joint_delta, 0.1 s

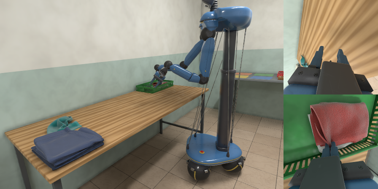R joints 8 31 61 -19 -95 8, 593 -360 70, -10 -32 -94, -27 -90 33, 7. L joints 10 -2 122 6 -83 -98, 531 270 185, 61 0 -79, -79 0 -61, 45. Torso joints 731. Base. Camera 166 1757 505, 30 -92 -26, -95 -29 -5

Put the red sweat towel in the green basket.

R483522452472504544501 B500500500
